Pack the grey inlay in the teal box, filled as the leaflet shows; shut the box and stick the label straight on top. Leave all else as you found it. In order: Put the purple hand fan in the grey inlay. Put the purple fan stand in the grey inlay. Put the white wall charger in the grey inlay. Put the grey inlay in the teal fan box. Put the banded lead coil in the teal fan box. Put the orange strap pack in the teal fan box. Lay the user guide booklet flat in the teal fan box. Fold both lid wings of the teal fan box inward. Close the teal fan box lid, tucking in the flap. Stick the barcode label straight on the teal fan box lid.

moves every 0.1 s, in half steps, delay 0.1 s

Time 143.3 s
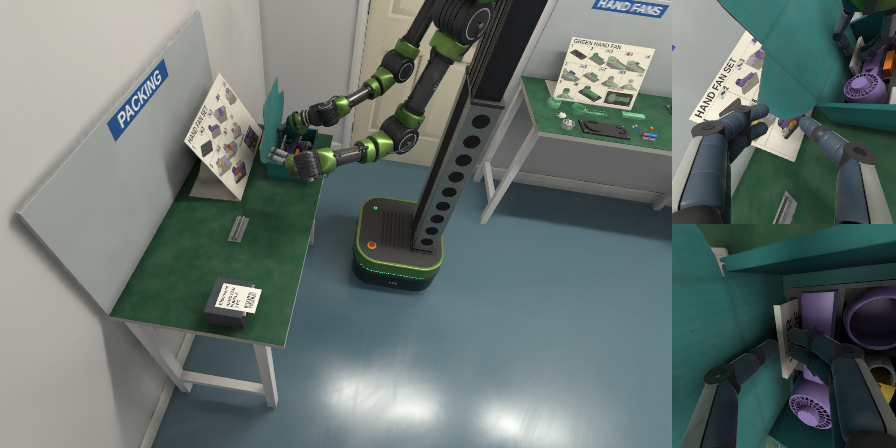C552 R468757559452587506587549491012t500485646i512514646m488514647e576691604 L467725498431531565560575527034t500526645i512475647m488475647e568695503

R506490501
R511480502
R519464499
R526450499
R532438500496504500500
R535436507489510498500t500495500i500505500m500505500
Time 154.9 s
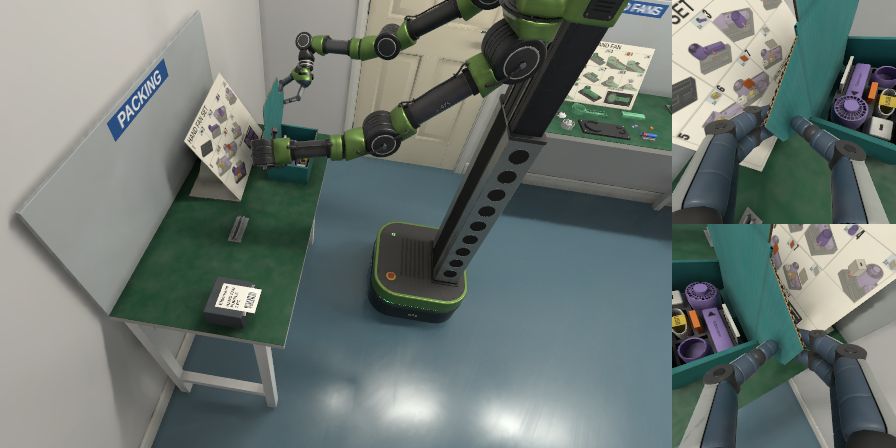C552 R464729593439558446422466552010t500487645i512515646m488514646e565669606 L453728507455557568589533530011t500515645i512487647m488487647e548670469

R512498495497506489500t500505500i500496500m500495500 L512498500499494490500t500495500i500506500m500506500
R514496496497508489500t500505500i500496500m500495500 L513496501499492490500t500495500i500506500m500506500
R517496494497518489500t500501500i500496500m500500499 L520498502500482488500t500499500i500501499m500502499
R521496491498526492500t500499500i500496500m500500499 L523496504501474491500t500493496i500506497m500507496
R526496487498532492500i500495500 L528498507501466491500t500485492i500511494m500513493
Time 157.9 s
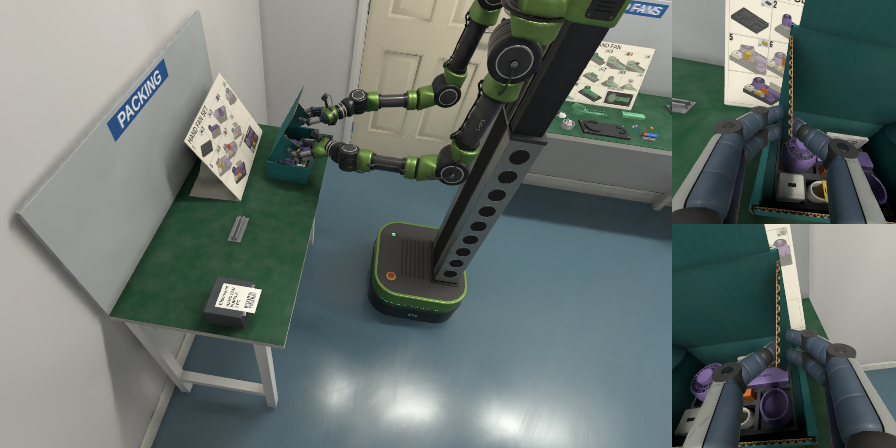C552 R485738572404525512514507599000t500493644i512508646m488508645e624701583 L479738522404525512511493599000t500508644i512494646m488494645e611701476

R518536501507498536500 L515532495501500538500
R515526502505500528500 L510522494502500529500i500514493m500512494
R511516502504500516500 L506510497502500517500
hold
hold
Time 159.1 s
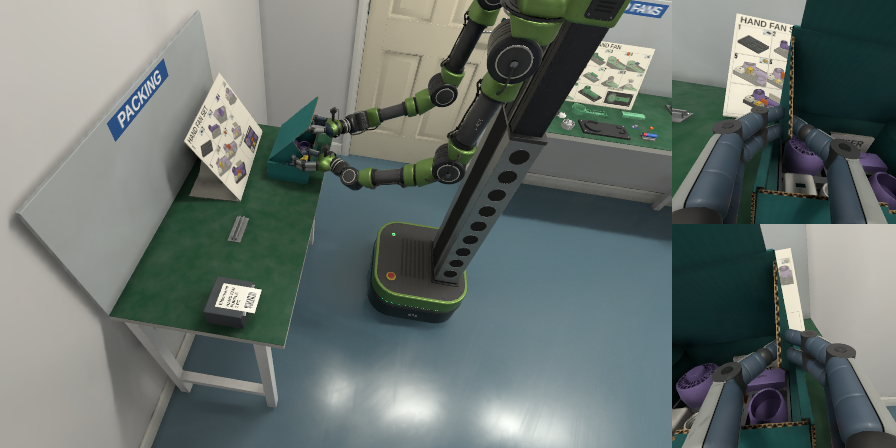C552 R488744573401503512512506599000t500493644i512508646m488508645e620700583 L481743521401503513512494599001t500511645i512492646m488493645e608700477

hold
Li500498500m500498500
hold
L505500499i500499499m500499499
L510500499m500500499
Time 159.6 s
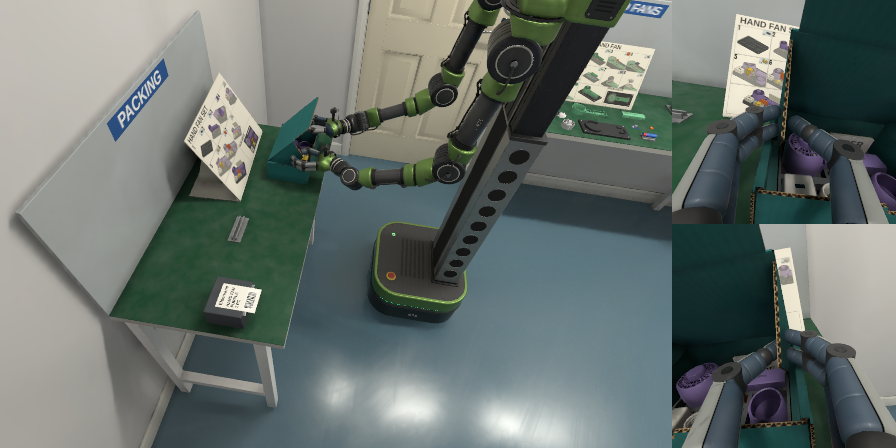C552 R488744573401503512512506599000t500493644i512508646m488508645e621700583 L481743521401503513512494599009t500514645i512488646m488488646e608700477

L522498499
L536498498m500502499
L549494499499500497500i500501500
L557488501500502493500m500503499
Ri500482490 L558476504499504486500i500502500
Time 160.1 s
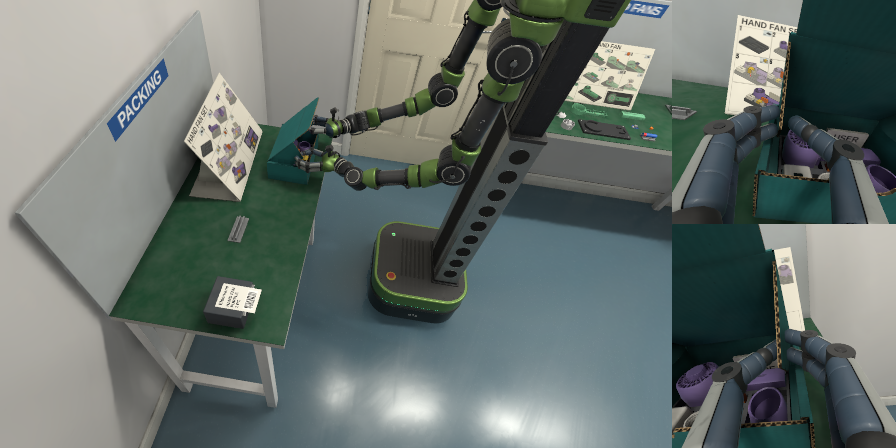C552 R488744573401503512512506599000t500493644i512508646m488508645e621700583 L487743521401504513512494599010t500514645i512487645m488487645e615701474

L553466508499504478500
L549456512497504473500i500503499m500501500
L543450513497506468500i500501500m500499501
L538444515498506464500t500501500i500498500m500497501
L534440517498506460500t500502501i500497501
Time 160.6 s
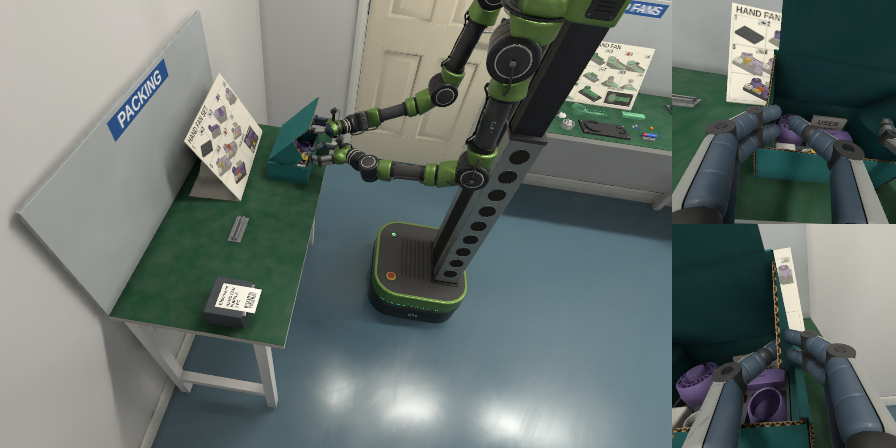C552 R488744573401503512512506599000t500493644i512508646m488508645e621700583 L498736523404522516515493599008t500514645i512488645m488489645e629700470

L529432522496506456500m500497501
L524424526496506451500
L519412532495508449500t500501500
L512400539495508444500
L499392546496508442500
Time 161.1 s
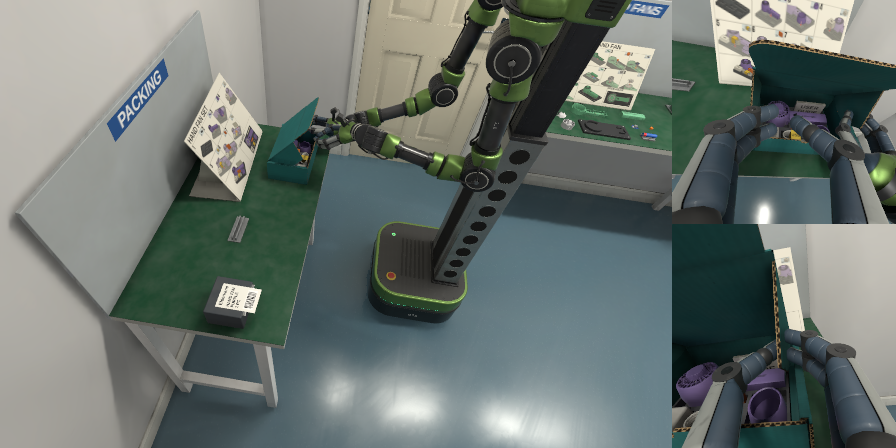C552 R488744573401503512512506599000t500493644i512508646m488508645e620700583 L504720530418553521518490598013t500516646i512486646m488486646e625700471

L484394551495508441500
L465408556495508444500
L443432559494508446500
L430460557497506454500
L427484550497506461500
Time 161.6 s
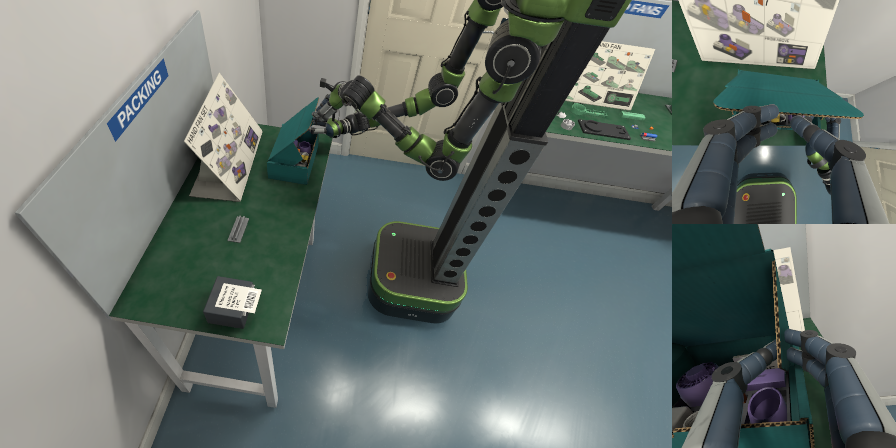C552 R488744573401503512512506599000t500493644i512508646m488508645e621700583 L498702541447582522519486597013t500516645i512486646m488486646e592697484

L446502538499504474500
L474514522499504486500
L506524510500502500500
L528530500502500513500
L541536496503500523500
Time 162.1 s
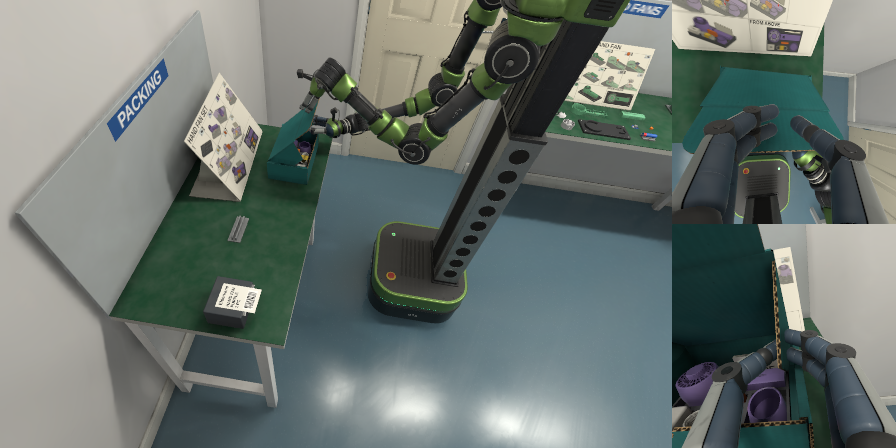C552 R488744573401503512512506599000t500493644i512508646m488508645e621700583 L490704548460589522519485597013t500516645i512486646m488486646e584694488

L545540494505500528500
L543546493505500535500
L538552494506500538500
L531556495505500542500m500499501
L524560495505500542500m500498501
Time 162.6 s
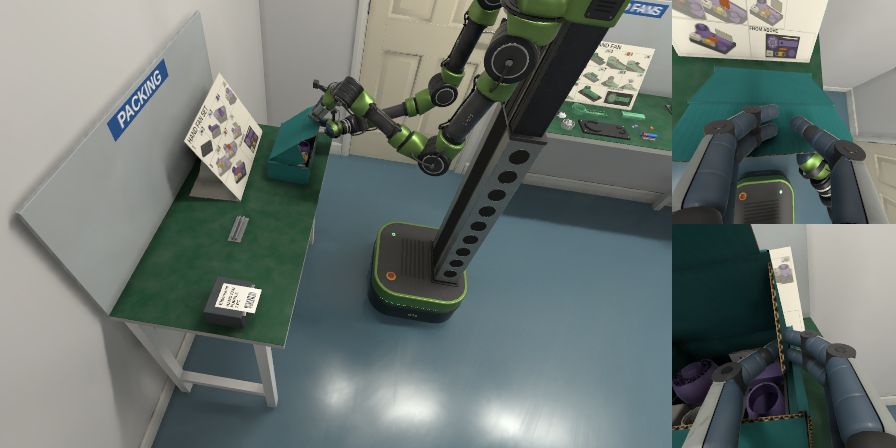C552 R488744573401503512512506599000t500493644i512507645m488509646e620700583 L498713547440576525523486596013t500516645i512486646m488487646e604700480

L516564496506500545500m500497502
L508566498505500547500m500495503
L498566499505500547500m500494503
Rt500518490i500484492 L491558499504500544500m500494503
L488550500506500538500
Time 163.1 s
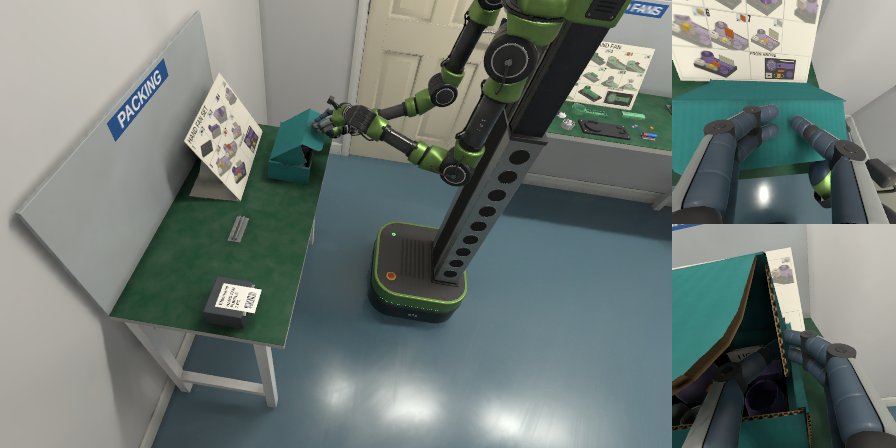C552 R488744573401503512512506599000t500493644i512507645m488509646e620700583 L499724547419551528527491596013t500516645i512486646m488487646e617701474

L487536499505498531500m500494502
L490524497504498521500m500494502
L495514497500498512500
hold
L498502499m500494502
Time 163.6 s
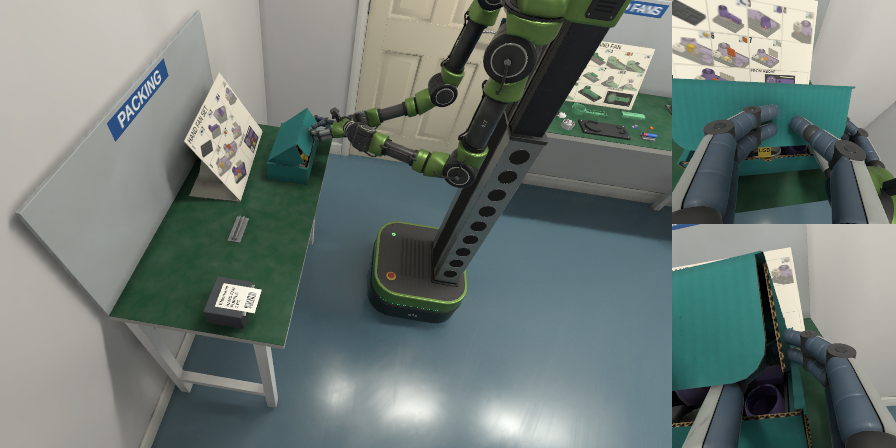C552 R488744573401503512512506599000t500494644i512507645m488509646e620700583 L497730547411535528528494596013t500516645i512486646m488486646e617701474

hold
Lm500494502
Rt500513493i500488494m500491496
Rt500505498i500496498m500497499
Rt500499500i500501500m500501500
Rt500498500i500502500m500502500 Lm500494502
Rt500497500i500503500m500503500
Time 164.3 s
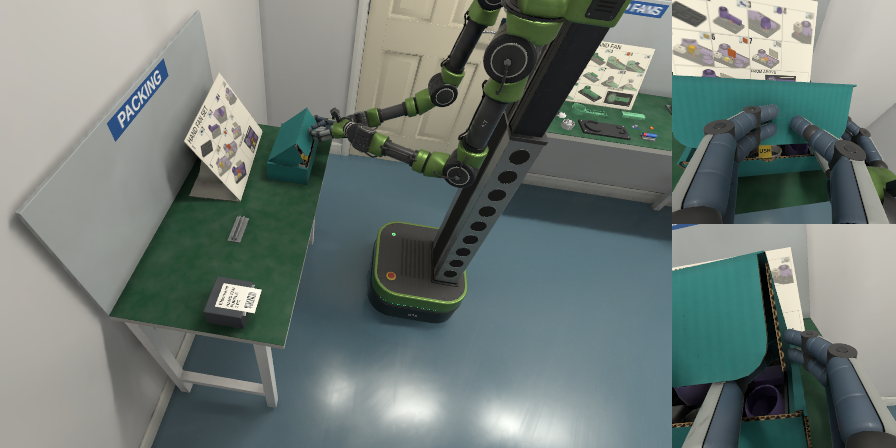C552 R488744573401503512512506599001t500492645i512509646m488511646e620700583 L497730547411535528528494596014t500516645i512486646m488485647e617701474

Rt500496500i500503500m500504500
Ri500502499
Ri500501499m500502500
hold
Rm500499500
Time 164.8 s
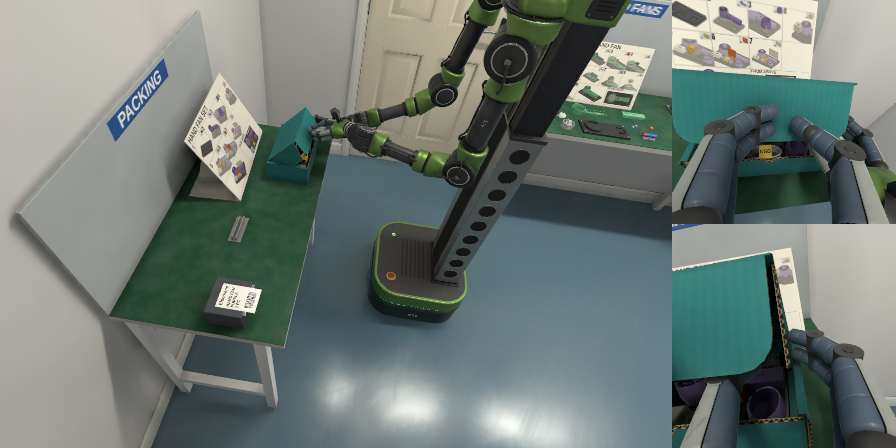C552 R488744573401503512512506599009t500488645i512513645m488515646e620700583 L497730547411535528528494596014t500516645i512486646m488484647e617701474

hold
R508498498
R514498496
R526498494 Lm500496501
R538498494
R550496501499500497500m500498499
R556494511500500493500
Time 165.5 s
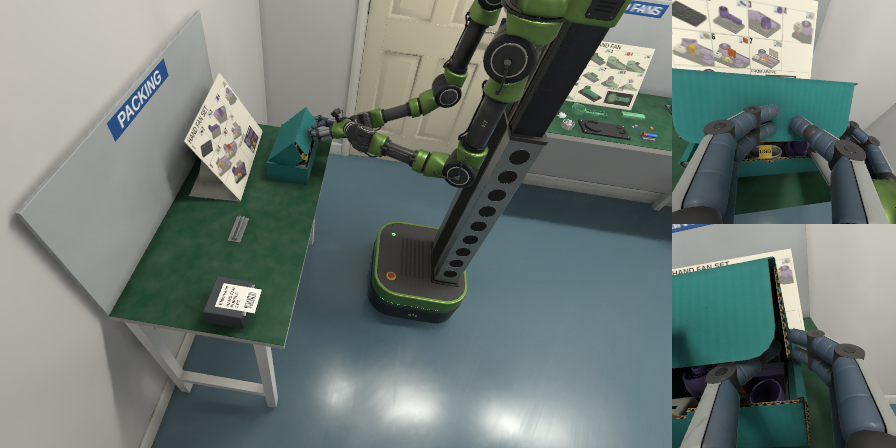C552 R494744572401504512512506599009t500488645i512513645m488515646e627701583 L497730547411535528528494596014t500516645i512486646m488485647e617701474

R551490539499500486500i500499500
R544484565499498478500t500497500i500500501m500501500
R527472578497498468500m500501501
R510460575498500460500t500499500i500501501
R487444557497500454500 Lm500497501
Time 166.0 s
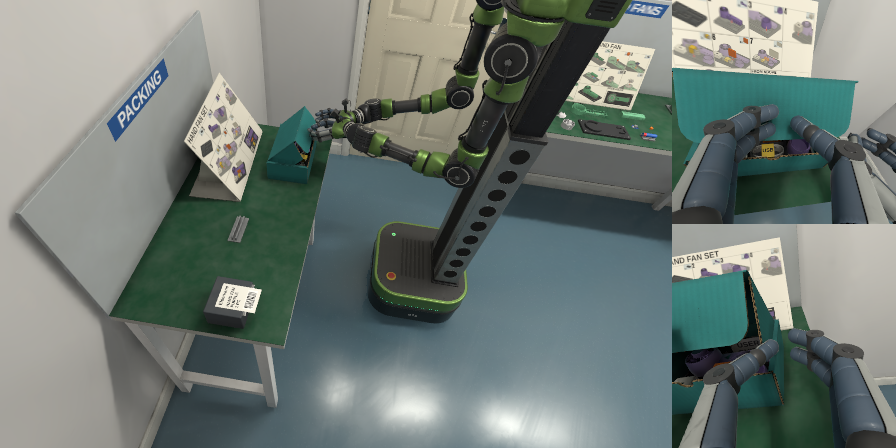C552 R501740584403521510511505599011t500485645i512513646m488514646e638701582 L497730547411535528528494596014t500516645i512486646m488484647e617701474

R471432539497500450500i500501500
R456418521496500447500 Lm500498501
R446410506498500443500m500501500
R441410491496502442500 Lm500499501
R437416477496502442500
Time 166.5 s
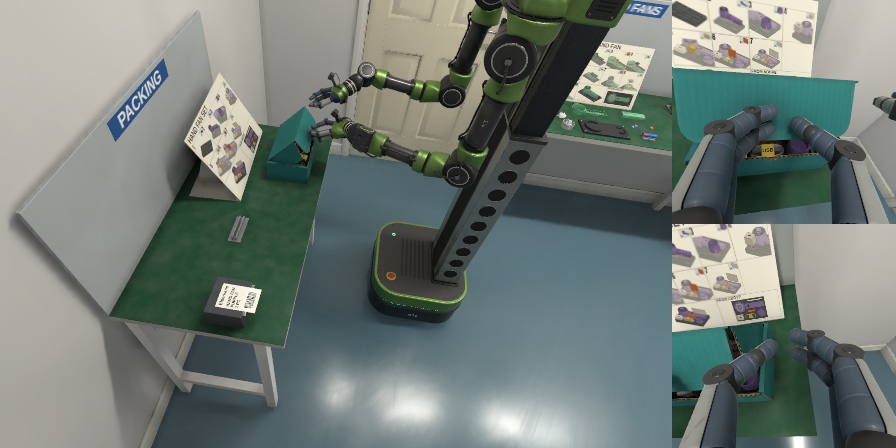C552 R492724588418556508512503599013t500484645i512514646m488515647e625701585 L497730547411535528528494596014t500516645i512486646m488484647e617701474

R439440458497502445500
R441464434497500450500 Lm500499501
R449496408497500457500 L500500500
R454518392498500464500 L500502500501502503500
R463530393497500468500 L497504501501502505500m500500501
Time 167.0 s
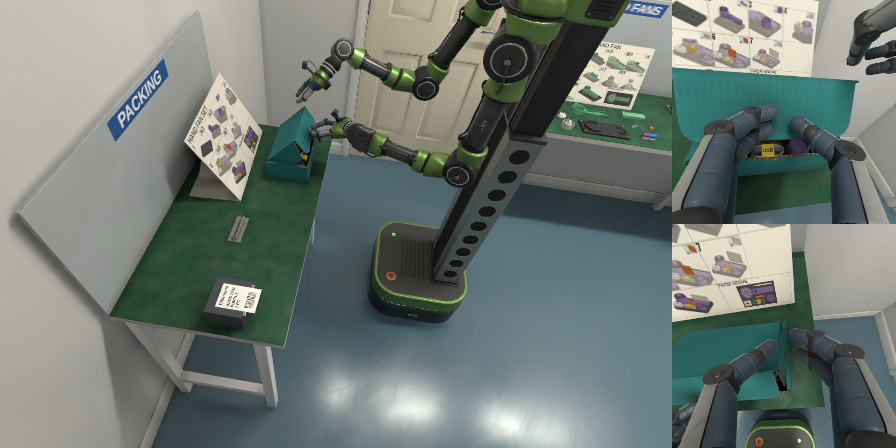C552 R479719571444583507513500599013t500484645i512514646m488515647e598695584 L497730547411535528528494596014t500516645i512486646m488484647e617701474

R471532407497498473500 L496508500502500508500m500501500
R485528434498498480500 L495512501503500511500
R496522459498498487500 L495514501502500513500
R507516481 L495514501502500513500
R509512492499500497500 L496512502500500512500m500499500
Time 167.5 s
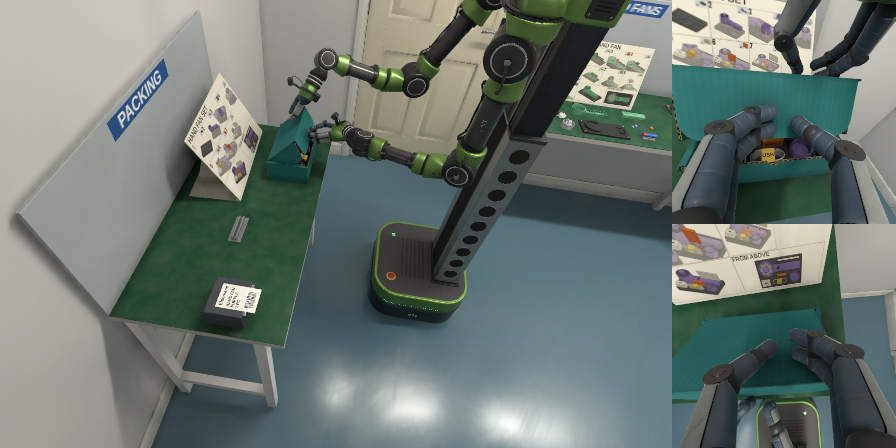C552 R477724560454589506512500599013t500484645i512514646m488515647e589690580 L495732547408528529528495596013t500516645i512486646m488486647e616701474

R515514497499500495500 L501518503502500513500
R520518498498500492500 L503524502502502517500
R523524497498500487500m500499500 L504534500503500523500
R524526498497500485500 L505540499503500527500
R525528496498500483500 L508542498504500525500m500497501
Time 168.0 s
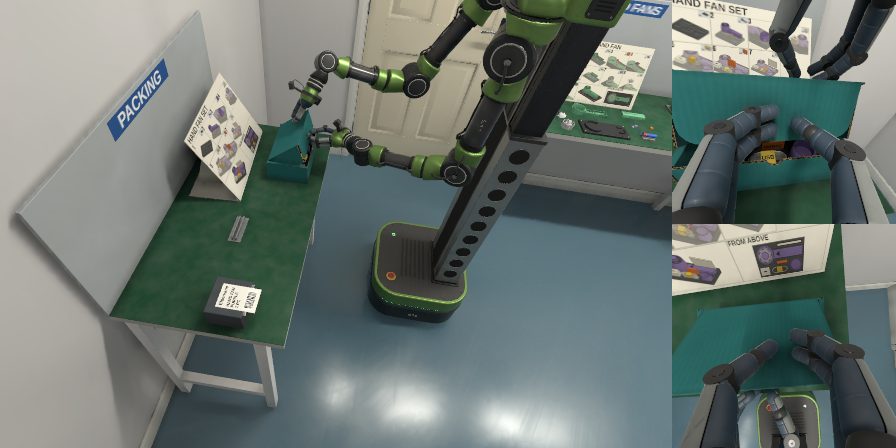C552 R480728559460591505512500599013t500484645i512514646m488516647e590691580 L496738547406515529529497596013t500516645i512486646m488487646e615701475

R523530497497500482500 L511540497503500523500
R520528498497500485500m500499500 L510532499502500517500m500496501
R515522497498500487500 L508524498502500513500i500499501
R513514498 L504512500i500498501
Rm500499500 Lm500496502
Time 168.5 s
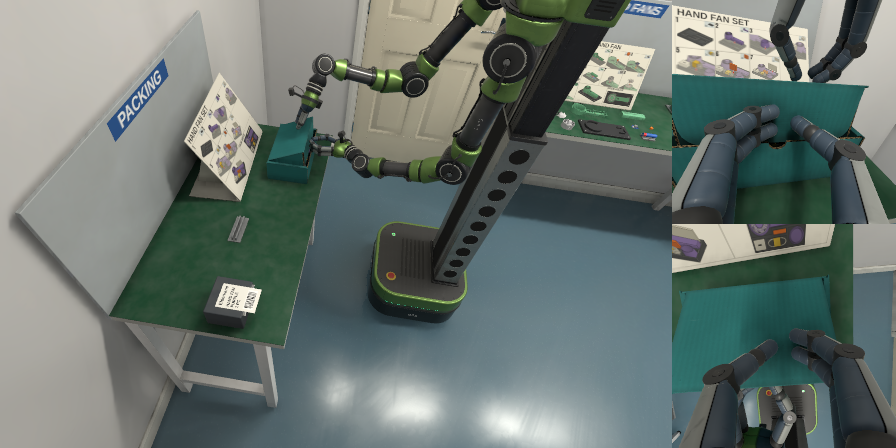C552 R483733559469595504512500599013t500484645i512514646m488515647e588690580 L498745547405504529529499596013t500516645i512487646m488486646e612701477

Li500497501
hold
Li500497501
hold
L500496500500500500500i500497501
L505494499499500497500
L517492498499500490500m500496501
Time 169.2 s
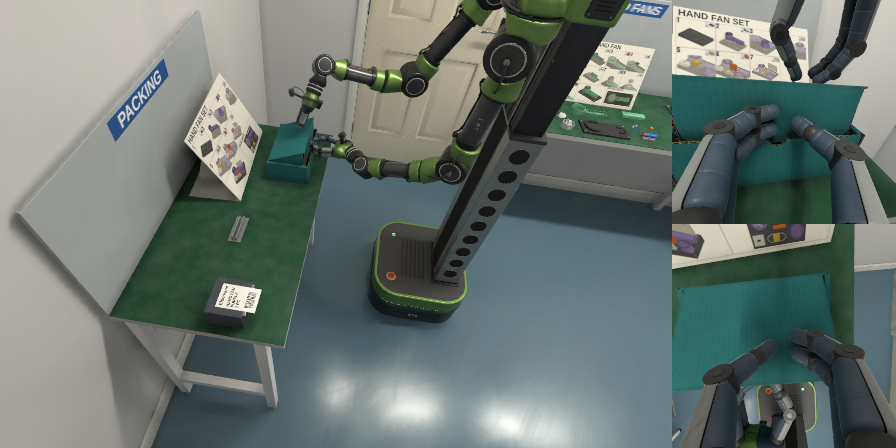C552 R483734559470595504512500599013t500484645i512514646m488515647e588690580 L498745547404504529529499596014t500516645i512485647m488485647e612701477

L530490496497500485500
R505504499499502497500 L540488495498500480500i500499500m500496501
R507512500499502495500 L545486494497500477500i500501499m500499500
R510524499498500487500 L542488495499500478500m500502499
R513538498496500479500 L533490496498500483500m500503499
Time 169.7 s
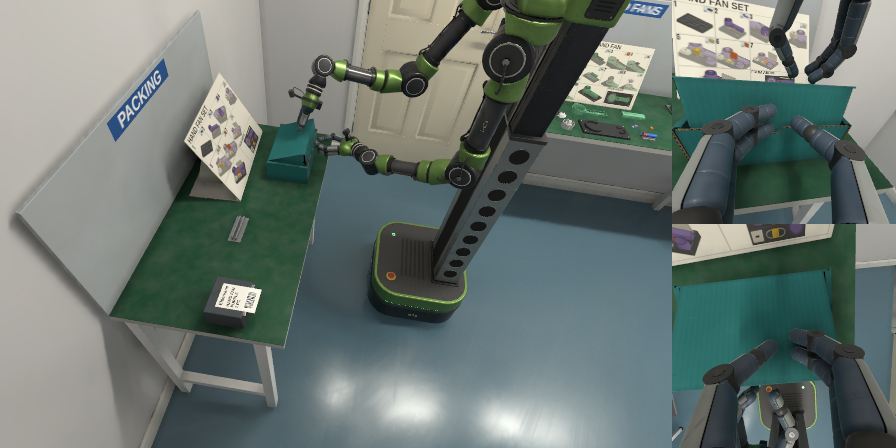C552 R484736559473596504512500599013t500484645i512514646m488515647e588690580 L506744546406518529529497596016t500516645i512484646m488482647e621701471

R513546498495500472500 L520494498i500501500
R512550500496500467500 L508496498
R507542500496500470500m500501499
R504534500498500476500m500501500
R504524500498500483500
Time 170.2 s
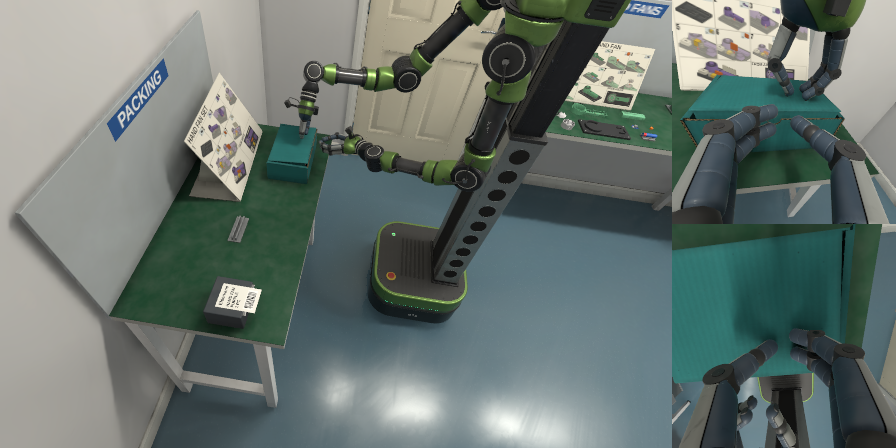C552 R486745558493600501512500599012t500484645i512514646m488514646e579684580 L508743545407522529529496596014t500516645i512485646m488485646e624701470

R504516500497500489500m500502501
R504512500500500493500t500499500
R504508500500500496500
R500498500
R500488500m500499500
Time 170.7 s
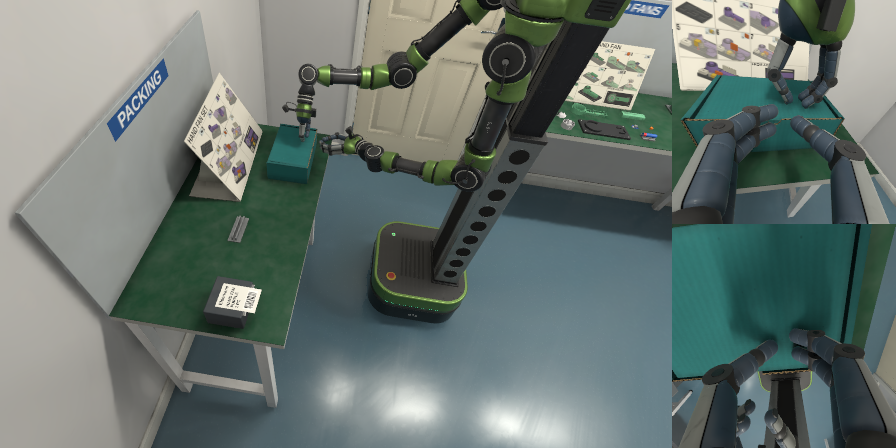C552 R487747558500600500512500599013t500484645i512514646m488515646e575682580 L508743545407522529529496596014t500516645i512485646m488485646e624701470

R495474504497500501500
R487460511495500501500
R473450523487500502500
R453444537481500505500
R440446548478500506500
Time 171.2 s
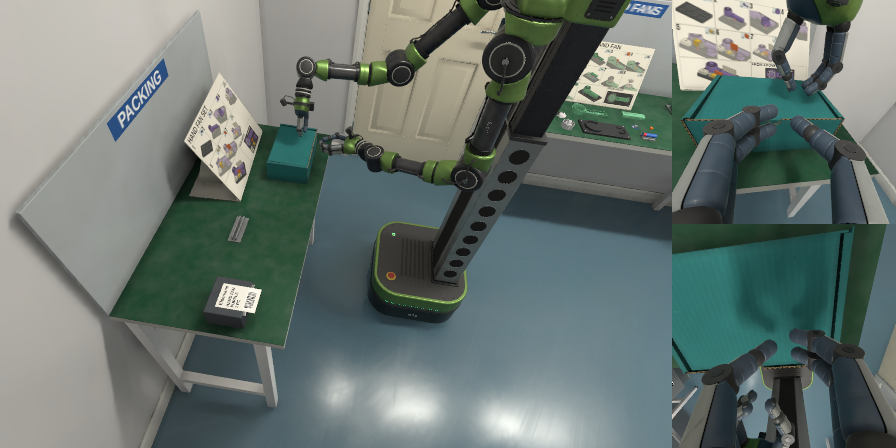C552 R482740561498600494512506599013t500484645i512514646m488514646e572679583 L508743545407522529529496596014t500516645i512485646m488485646e624701470

R434448550475500507500m500501500
R443456543478500506500
R459468532484500504500
R477480519491500504500
hold
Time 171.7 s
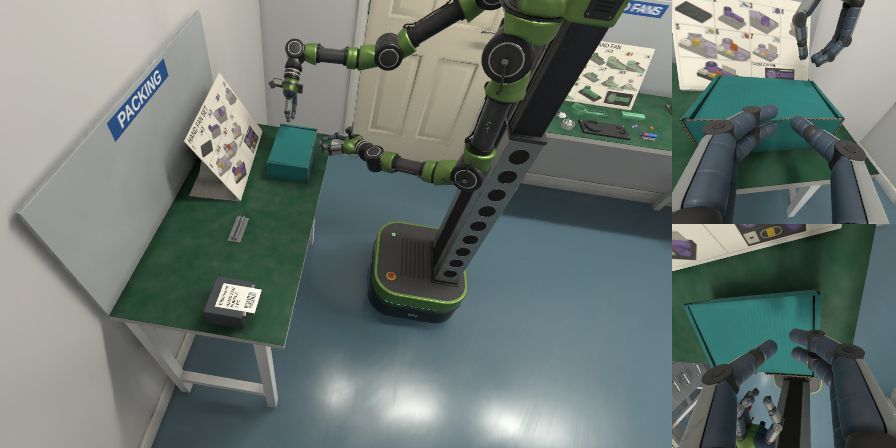C552 R471732569495598480512520597014t500484645i512514646m488515646e562669590 L508743545407522529529496596014t500516645i512485646m488485646e624701470

R498494503
hold
R502498501
hold
hold
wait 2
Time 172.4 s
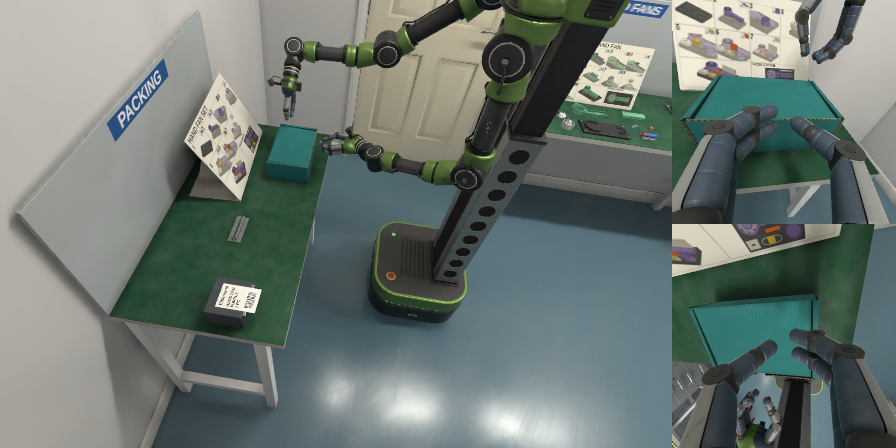C552 R470731570494598480512521597014t500484645i512514646m488515646e561668590 L508743546407522529529496596014t500516645i512485646m488485646e624701470

L502500501
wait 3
R509498505 L503498488497500501500t500505500i500495500m500496500
R518498513 L503500471492502502500m500495500
R536498530500498500500 L505500440484506504500
R553498544 L507500412475508507500m500498500
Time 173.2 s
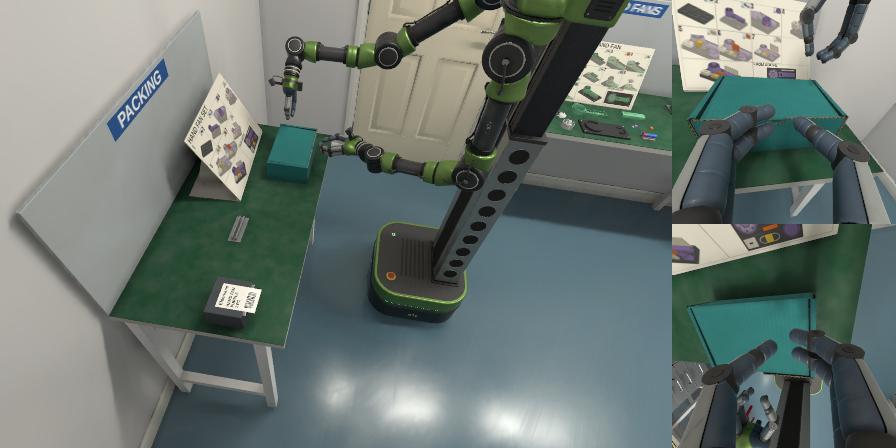C552 R473731572494598480511521597014t500484645i512514646m488515646e564671591 L508743541407522529530500595023t500520645i512481646m488481646e626700469

R571498562500496500500 L508502382467512509500
R584498574 L508504363462512510500
R594498582499496497500 L507504352458514513500
R593498584499496497500 L508504347456514512500
R584498574499496497500 L508504347456514512500
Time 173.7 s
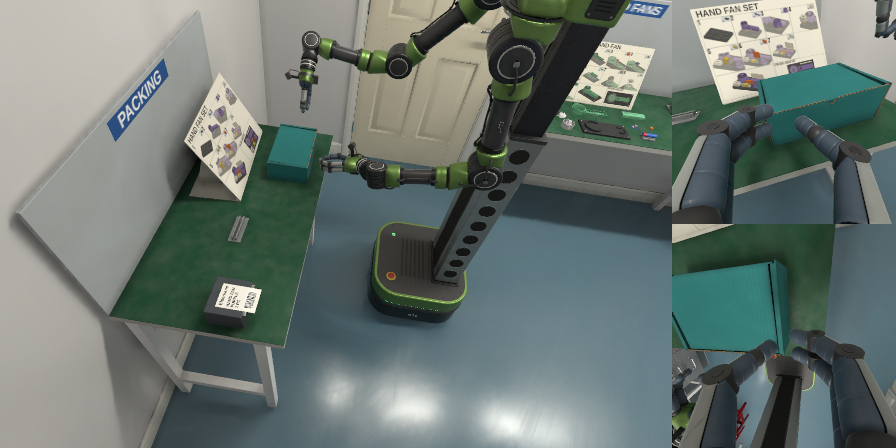C552 R490731587495598479509521597014t500484645i512514646m488515646e578683596 L509744513408523533539528588024t500521645i512480646m488480646e636699472

R571500564501496498500 L506504346456512512500
R552500546 L506504346456512512500
R536498530 L507504344455514513500
R520498514 L507502344455514513500
L504502345455514513500
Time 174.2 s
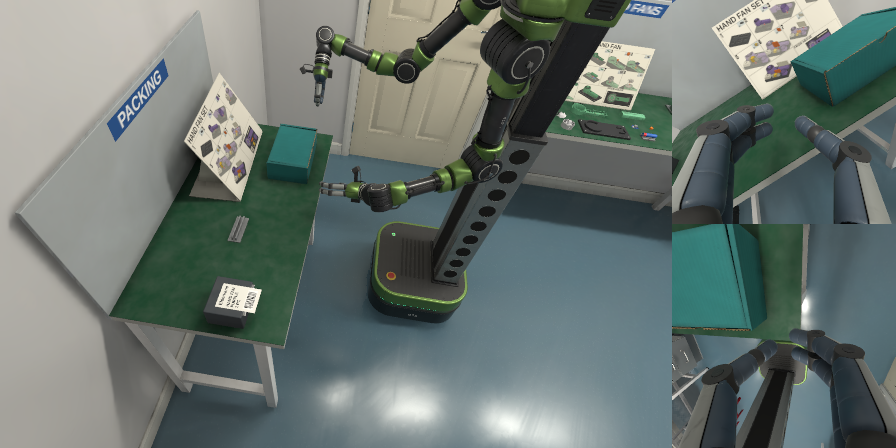C552 R500731597496598480507521598014t500484645i512514646m488515646e586687599 L511745481410526535543558570024t500521645i512480646m488480646e631700480

L506502346456514512500
L504502345456514512500
L506502346456514512500
L506502346455514513500
L506502346455514513500
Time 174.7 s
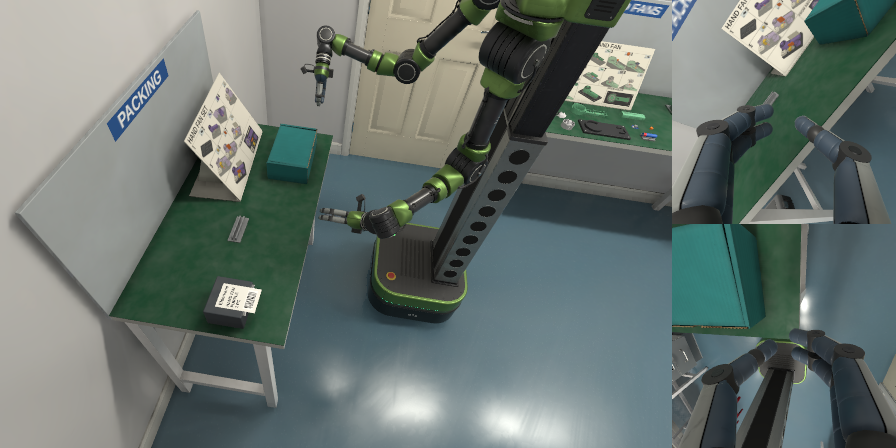C552 R500731597496598480507521598014t500484645i512514646m488515646e586687599 L512746445411529536542581540024t500521645i512480646m488480646e619701476

L504502345454514512500
L504502345454514512500
L505502348456514512500
L505500360459512511500
L504500377464512509500
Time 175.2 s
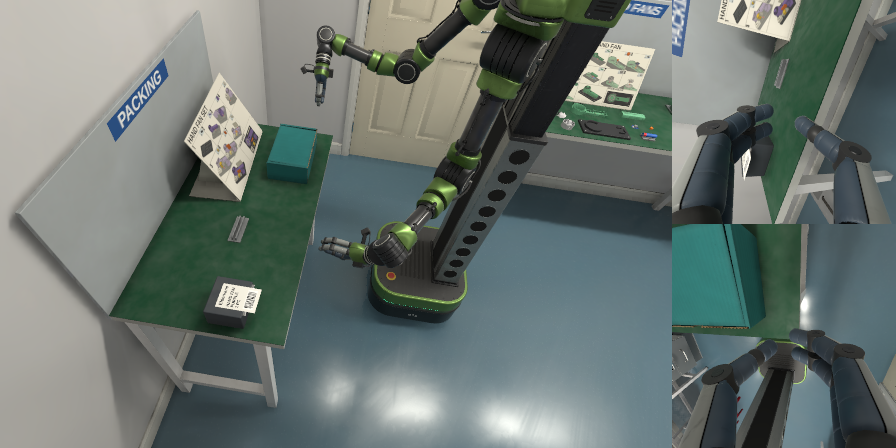C552 R500731597496598480507521598014t500484645i512514646m488515646e586687599 L513747415412532536538592511024t500521645i512480646m488480646e607700462

L504500410473508507500
L503498439481506505500
L502498469
hold
hold
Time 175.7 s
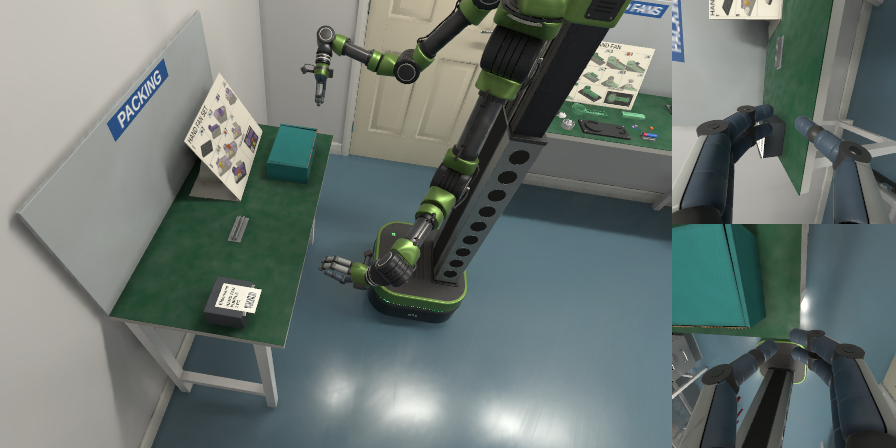C552 R500731597496598480507521598014t500484645i512514646m488515646e586687599 L514748402413533535535594497024t500521645i512480646m488480646e604698454

hold
L502498501
hold
R501500503
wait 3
R503498502 B500501500
B505506499
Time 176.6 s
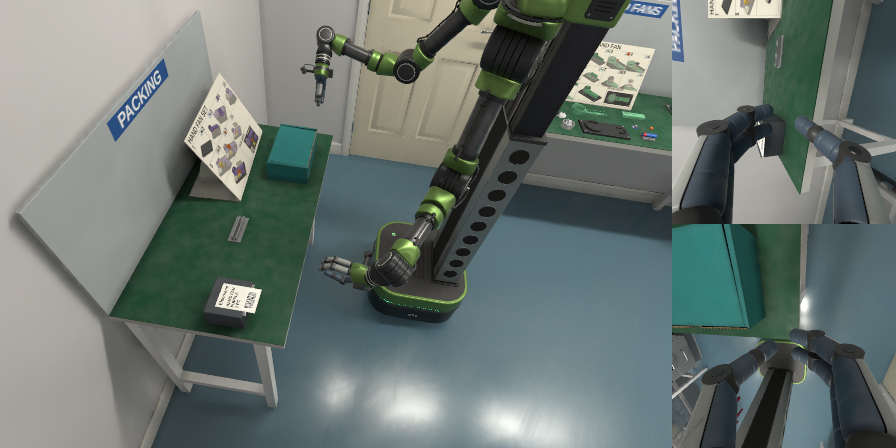C552 R500731597496598480507521598014t500484645i512514646m488515646e586687599 L514748402412534535535594497024t500521645i512480646m488480646e604698454

B513517498
B522529496
B529538494
B535544494
L499504495500500500500 B537547494
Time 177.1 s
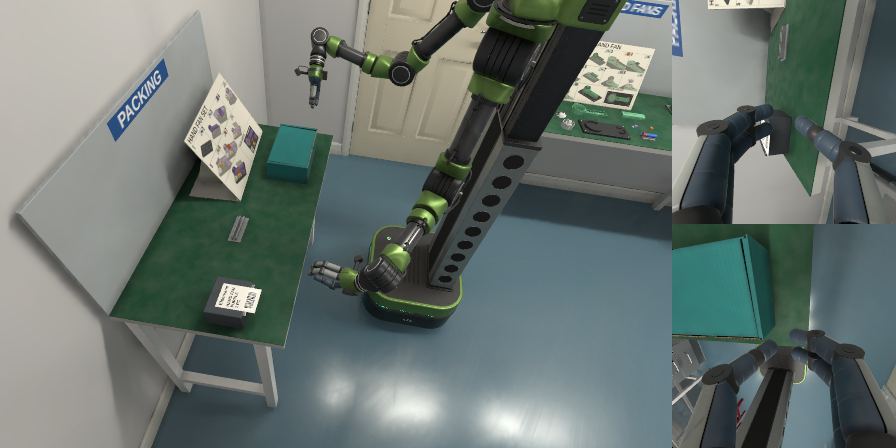C552 R490731588496598480509521597014t500484645i512514646m488515646e573687586 L500747393413533536534594496024t500521645i512480646m488480646e588698441

B536546493
B532542493
B527534495
B519523497
L504494505 B509511499
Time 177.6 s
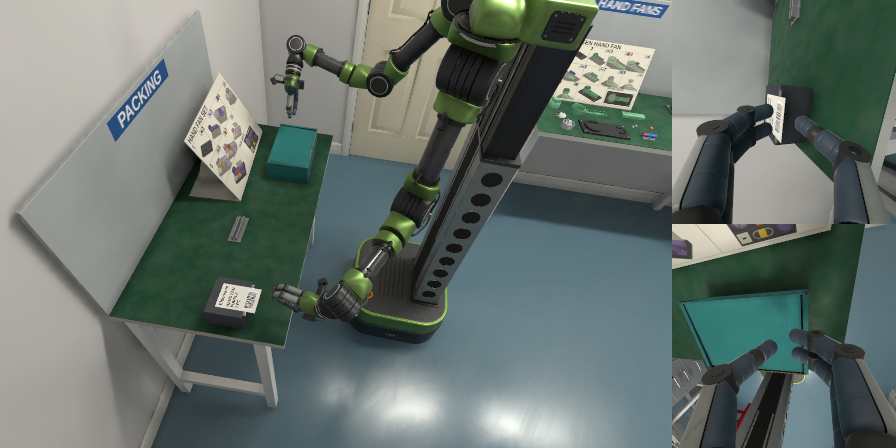C552 R470731571496598480511520597014t500484645i512514646m488515646e556687570 L477748376414534538535594496024t500521645i512480646m488480646e569698425

hold
hold
hold
hold
hold
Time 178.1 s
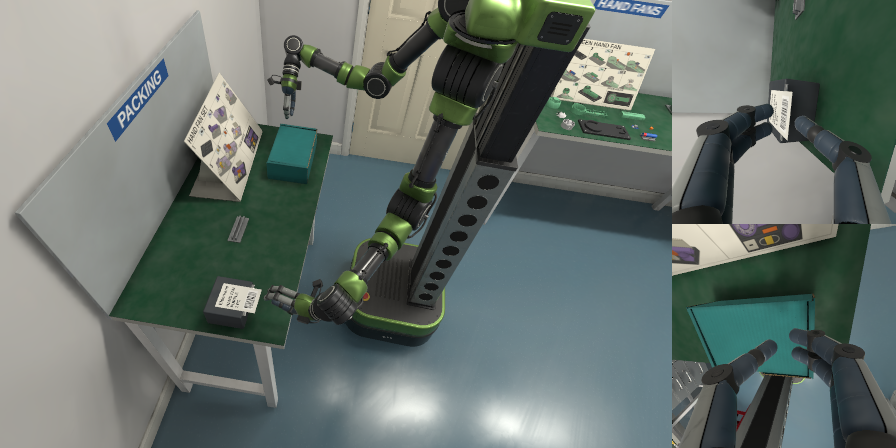C552 R470731571495598480511521597014t500484645i512514646m488515646e555687569 L477747376414533538534594495024t500521645i512480646m488480646e568698424

hold
hold
hold
hold
hold
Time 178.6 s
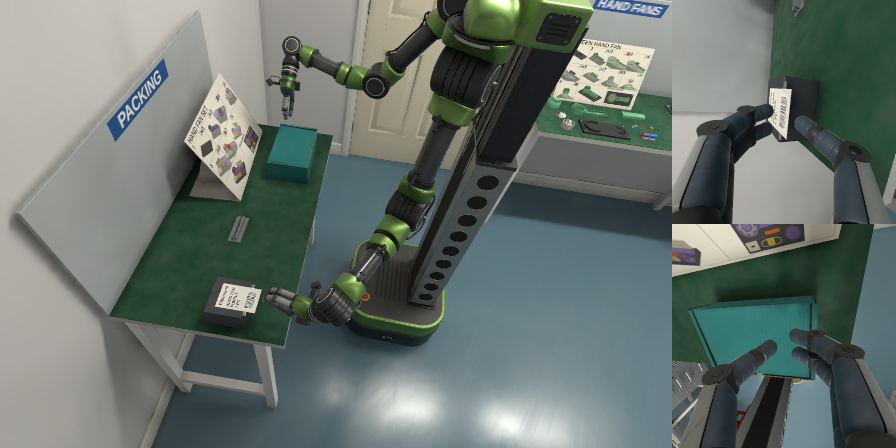C552 R469731571495598480511520597014t500484645i512514646m488515646e555687569 L476748375414533538534594496024t500521645i512480646m488480646e568698424

hold
hold
L500502500500500504500
L497506501501500510500
L495512501503500523500
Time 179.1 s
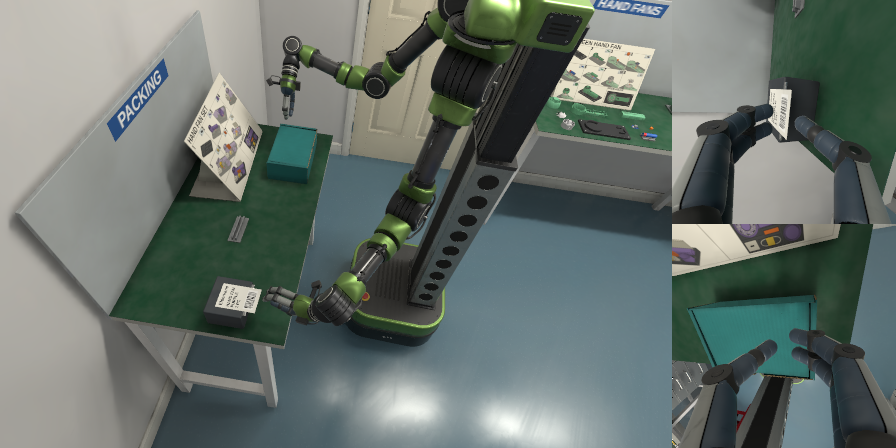C552 R469731571495598480511520597014t500484645i512514646m488515646e555687569 L475748375413531538532595496024t500521645i512480646m488480646e568698424

L489520503504500533500
L485528503506500541500
L480530502505500542500t500496500i500504500m500504500
L476524502505498535500t500495500i500505500m500505500
L471516502502498524500t500495500
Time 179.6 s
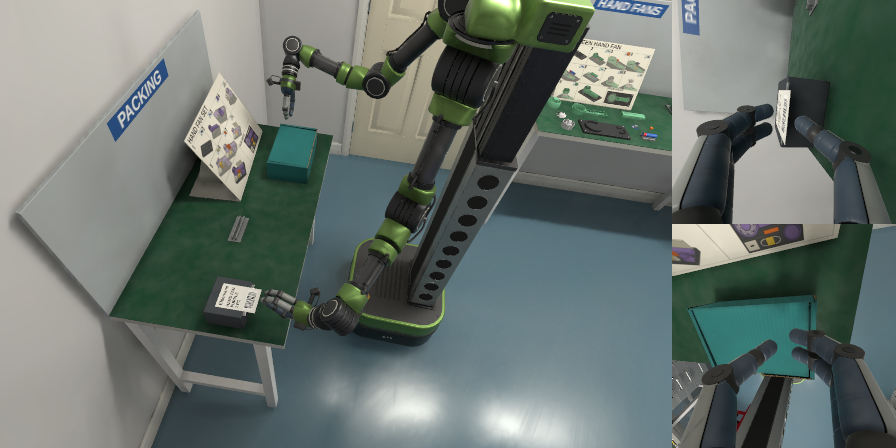C552 R470731571495598480511521597014t500484645i512514646m488515646e555687569 L472752376408508539508600499021t500519645i512482646m488482647e565696419

L467508504501498514500t500498500i500502500m500501500
L469502505t500496499i500502499m500503499
L475498504t500498500i500502500m500502500
L484498504t500497499m500502499
L492498502t500498501i500502501m500502501
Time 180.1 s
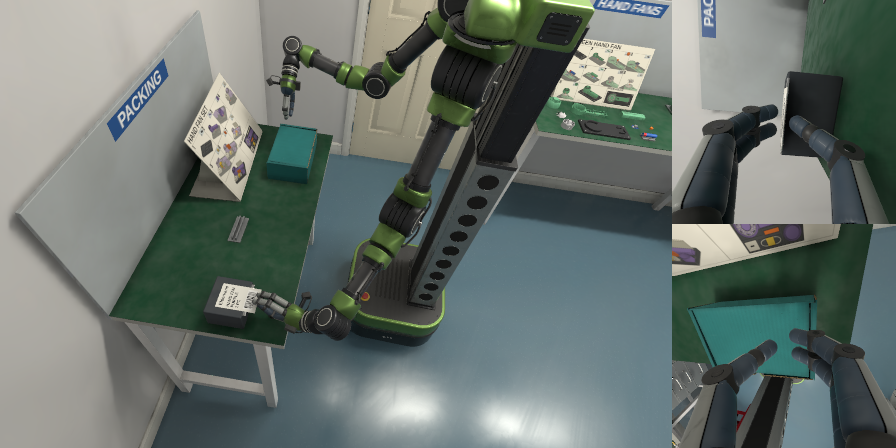C552 R469731571495598480511521597014t500484645i512514646m488515646e555687569 L465754376408500538500600500011t500514645i512486646m488486646e561694416

Lt500496500i500504500m500504500
Li500505500
Lt500495500i500505500m500505500
Lt500496500i500505500m500504500
Lt500496500i500505500m500504500
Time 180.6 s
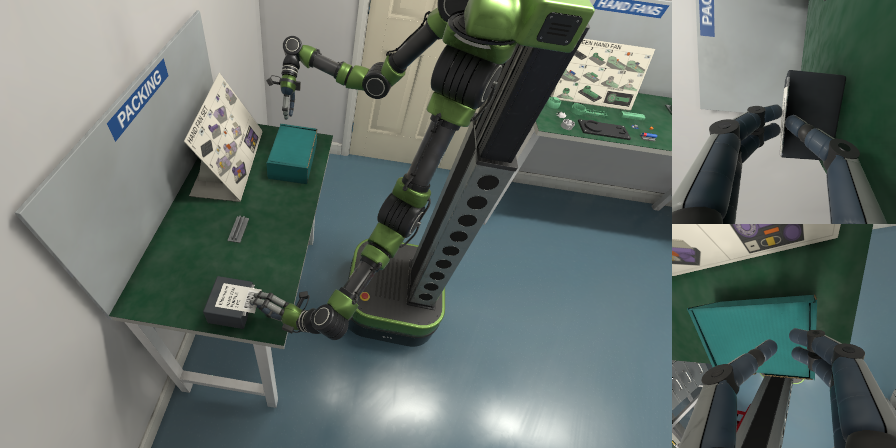C552 R470731571495598480511520597014t500484645i512514646m488515646e555687569 L464754376408500538500600500001t500509645i512491647m488491646e561694416

Lt500497500i500505500m500505500
Lt500497498i500503498m500502498
Lt500493496i500506497m500505497
Lt500489494i500507496m500507496
hold
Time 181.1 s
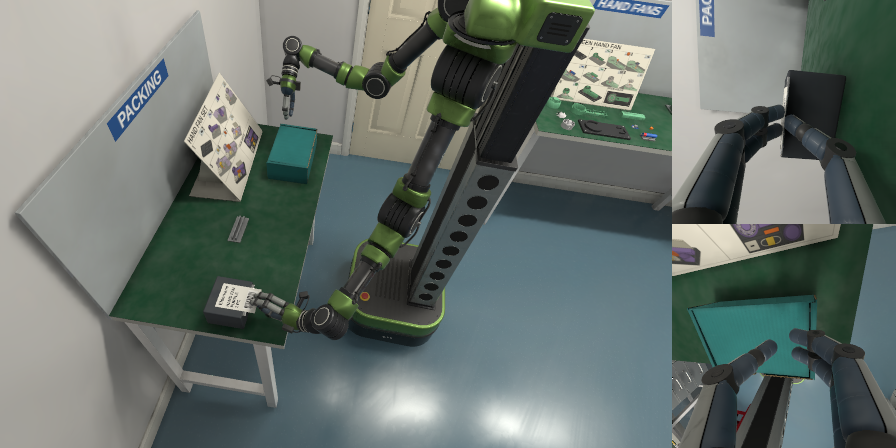C552 R470731571495598480511521597014t500484645i512514646m488515646e555687569 L464754376408500538500600500000t500507645i512493647m488493646e561694416

hold
Lt500491496
Li500507497
L506492501
L512482500
L519464499
L528450500
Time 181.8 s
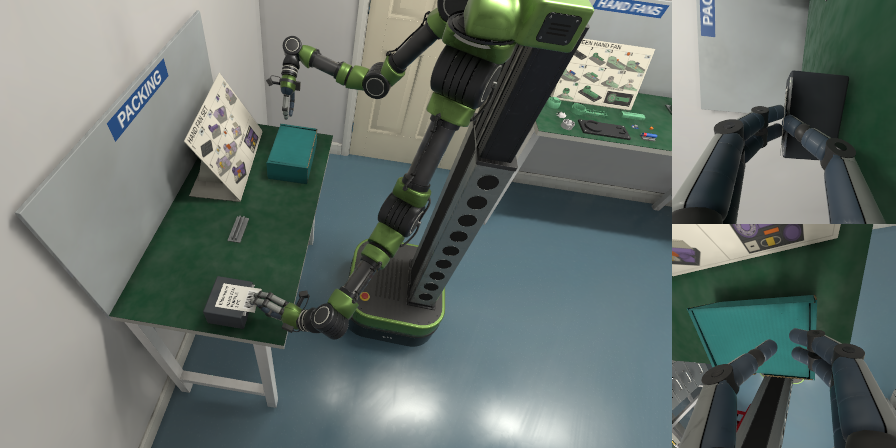C552 R469731571495598480511520597014t500484645i512514646m488515646e555687569 L465752376408500538500600500000t500506644i512493646m488493646e563695417

L529436505500500500500
L528434519
L521444544
L512458572500500500500
L500472599501500498500
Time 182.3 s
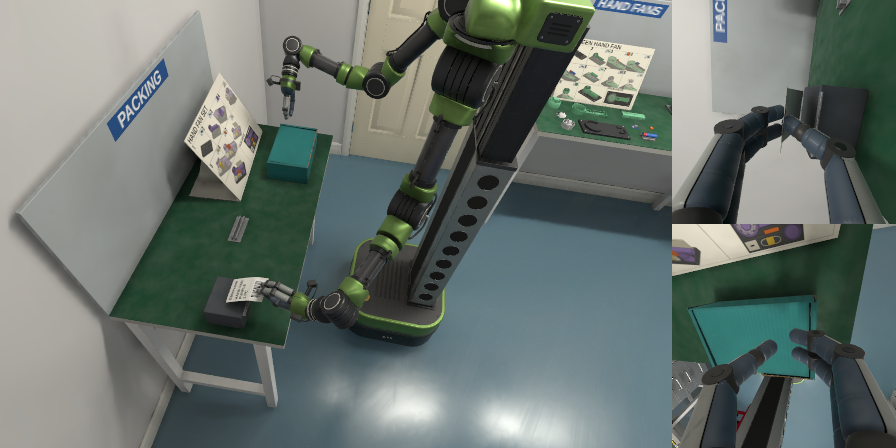C552 R470731571495598480511520597014t500484645i512514646m488515646e555687569 L470740382408501538501600500000t500506644i512493646m488493646e571699428

L495480620499500497500
L492486634
L489490642
L487492645501500498500
L488494648
